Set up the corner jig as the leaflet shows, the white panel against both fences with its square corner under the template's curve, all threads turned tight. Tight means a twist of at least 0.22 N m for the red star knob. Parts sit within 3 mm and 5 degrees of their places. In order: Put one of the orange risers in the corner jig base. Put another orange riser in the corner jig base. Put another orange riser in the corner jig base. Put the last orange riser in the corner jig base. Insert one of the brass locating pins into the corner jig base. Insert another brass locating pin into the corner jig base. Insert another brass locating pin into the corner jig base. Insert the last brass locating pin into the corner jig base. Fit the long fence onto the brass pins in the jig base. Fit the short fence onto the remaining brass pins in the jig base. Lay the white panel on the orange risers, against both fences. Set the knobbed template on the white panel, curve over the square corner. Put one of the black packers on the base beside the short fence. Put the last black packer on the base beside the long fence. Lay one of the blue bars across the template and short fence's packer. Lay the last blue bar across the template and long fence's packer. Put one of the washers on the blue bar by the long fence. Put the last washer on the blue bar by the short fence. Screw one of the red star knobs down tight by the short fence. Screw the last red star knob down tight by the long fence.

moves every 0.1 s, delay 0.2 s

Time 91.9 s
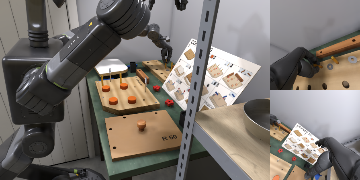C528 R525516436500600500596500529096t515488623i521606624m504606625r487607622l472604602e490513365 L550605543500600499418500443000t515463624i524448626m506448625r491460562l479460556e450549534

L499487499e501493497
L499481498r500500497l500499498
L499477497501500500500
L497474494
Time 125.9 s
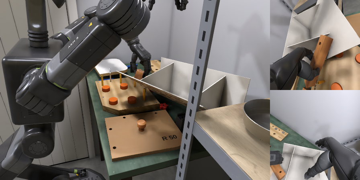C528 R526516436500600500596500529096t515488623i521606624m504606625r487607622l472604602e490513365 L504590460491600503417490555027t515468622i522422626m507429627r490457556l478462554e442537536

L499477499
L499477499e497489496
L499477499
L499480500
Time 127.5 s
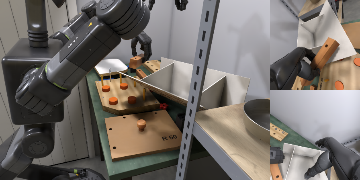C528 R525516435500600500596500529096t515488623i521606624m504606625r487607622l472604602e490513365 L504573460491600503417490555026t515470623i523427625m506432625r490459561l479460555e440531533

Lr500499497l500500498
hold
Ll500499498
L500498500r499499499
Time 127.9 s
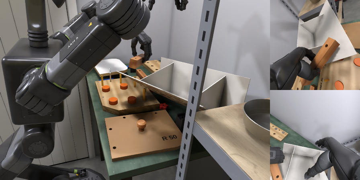C528 R525516435500600500596500529096t515488623i521606624m504606625r487607622l472604602e490513365 L504573460491600503417490555025t515469623i523426625m507431626r490458557l479459553e440531533

L501496505500497499500
L502494511500493499500
L503493516500490499500
L504492520500488499500
L505491524501485499500
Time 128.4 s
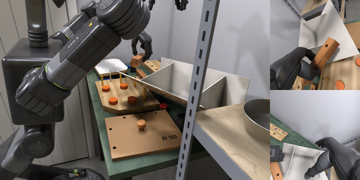C528 R526516435500600500596500529096t515488623i521606624m504606625r487607622l472604602e490513365 L505572463491600503414491551025t515469623i523426625m507431626r490457556l478458551e438530534

L506489527501484498500e487493503
L506488529501483498500
L507488531501481498500
L507488530501481498500
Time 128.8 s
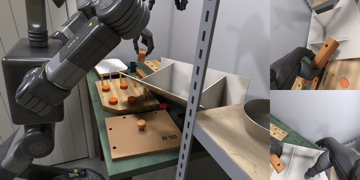C528 R526516436500600500596500529096t515488623i521606624m504606625r487607622l472604602e490513365 L507568473493600502406493532025t515469623i523426625m507431626r490457556l478458551e433529536

L507488530501481498500
L507489532501481498500
L508490533501482498500e493495500
L509494536502482498500t503474490m499514495e494496500
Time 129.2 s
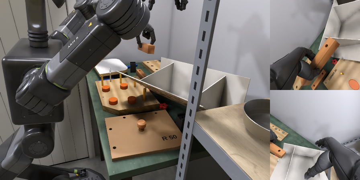C528 R525516436500600500596500529096t515488623i521606624m504606625r487607622l472604602e490513365 L511564486495600501400495504025t515469623i523426625m507431626r490457556l478458551e429527538

L511498539503483498500e497499501
L511505539503485499500e500504503
L511512538503488500500e502506503
L512518536504493500500e503509504
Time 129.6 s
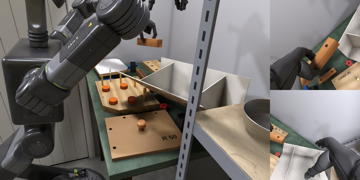C528 R525516436500600500596500529096t515488623i521606624m504606625r487607622l472604602e490513365 L515562502498600502403498478025t516469623i523426625m507431626r490457556l478458551e427526538

L512522534505496500500e504511505
L511525531505498501500e505512505
L510527530505500501500e505513505
L510529529505500502500e506514504
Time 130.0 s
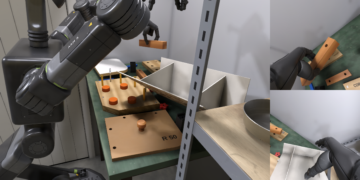C528 R526516436500600500596500529096t515488623i521606624m504606625r487607622l472604602e490513365 L521570519497600507406499465025t516469623i523426625m507431626r490457556l478458551e428530540

L511528529505500502500e508514503
L511528528505501501500e508514503
L510528527504501501500e507514503
L507530522503500501500e508513502
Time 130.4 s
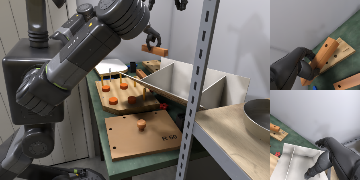C528 R525516436500600500596500529096t515488623i521606624m504606625r487607622l472604602e490513365 L526583532493599514406499465025t516469623i523426625m507431626r490457556l478458551e431536542

L505529515503500500500
L503526508
L501523503
L500518499
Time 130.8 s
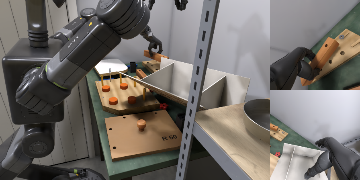C528 R525516436500600500596500529096t515488623i521606624m504606625r487607622l472604602e490513365 L530596543492598519406499466025t516469623i523426625m507431626r490457556l478458551e433541543

L499514498t503474489
L499507498
hold
hold
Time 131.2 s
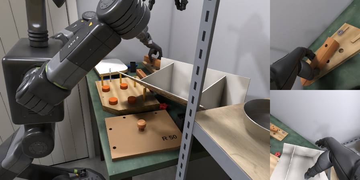C528 R525516436500600500596500529096t515488623i521606624m504606625r487607622l472604602e490513365 L530605544492598519406499466025t516469623i523426625m507431626r490457556l478458551e434545544

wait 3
L500497498
hold
hold
L499497499
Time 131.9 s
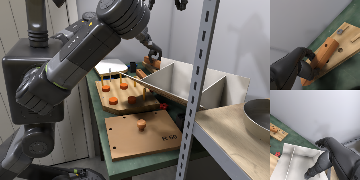C528 R525516436500600500596500529096t515488623i521606624m504606625r487607622l472604602e490513365 L530606543493598519406500466025t516468623i523426625m507431626r490457556l478458551e434545544

hold
L499499499
L499502498
L499504498
L499504499
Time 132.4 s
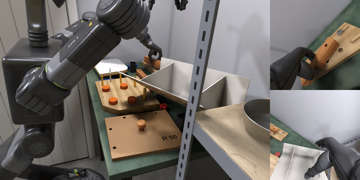C528 R525516436500600500596500529096t515488623i521606624m504606625r487607622l472604602e490513365 L530606543493598519406500466025t516468623i523426625m507431626r490457556l478458551e434545544

L499504499
L499504499
L500504499
L500503499e502498498
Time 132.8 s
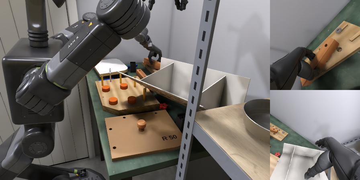C528 R525516436500600500596500529096t515488623i521606624m504606625r487607622l472604602e490513365 L530608543493598519406499466025t516468623i523426625m507431626r490457556l478458551e435546544

L499503498
L499503498t503473489
L499502499
hold
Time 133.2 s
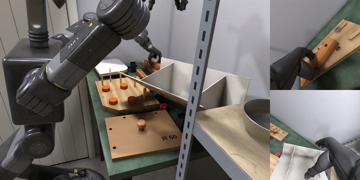C528 R526516436500600500596500529096t515488623i521606624m504606625r487607622l472604602e490513365 L530611543493598519406500466025t516468623i523426625m507431626r490457556l478458551e435546544

L499498499
hold
hold
hold
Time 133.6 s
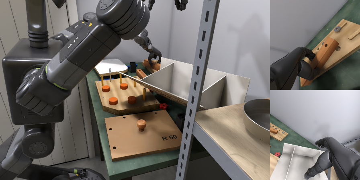C528 R525516436500600500596500529096t515488623i521606624m504606625r487607622l472604602e490513365 L530611543493598519406500466025t516468623i523426625m507430626r490457556l478458551e435547544

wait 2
R493506489500495500500e500501482 Lt501486495i499505499m500507498
R486514479500490500500e501505465 Lt500499500i500501500m500501500
R481520469501487500500 L499497498t500501500i500499500m500499500
R477523465501484500500 Lt500501500i500498500m500499500
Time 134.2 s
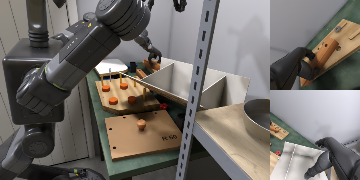C528 R524518433500600500594500534096t515488623i521606624m504606625r487607622l472604602e490513362 L530611544493598519406500466026t516469623i523425625m507430626r490457556l478458551e435546544

R475526463500482500500 L500498499t500501500i500498500m500498500
R474528463500482501500 Lt500502500i500497500m500498500
R473528462500482501500 Lt499513500i500492500m500492499r500501502l500501501
R474528462500481501500 L499496499t499517500i501489500m500490499r500502506l501502505
